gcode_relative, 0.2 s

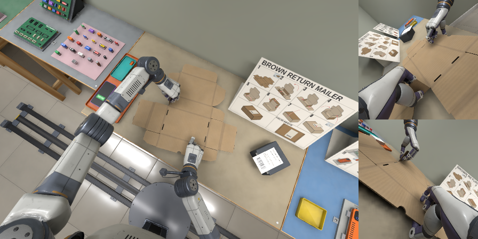R 445 -27 810, 37 3 -93, 93 8 37, 31, tips 16 15 107, 16 78 108, 6 44 74, -10 40 66, -22 39 59. L 631 148 861, 0 0 -100, 10 99 0, 0, tips 16 -39 123, 20 -52 125, 5 -49 125, -12 -47 121, -27 -49 109. Base. Camera 306 -1 1645, 29 9 -95, 35 -94 2

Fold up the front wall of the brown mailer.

T1 G91 G1 X0.0 Y0.0 Z0.0 A0.0 B0.0 C0.0 S30.0
T2 G91 G1 X0.0 Y0.3 Z-17.5
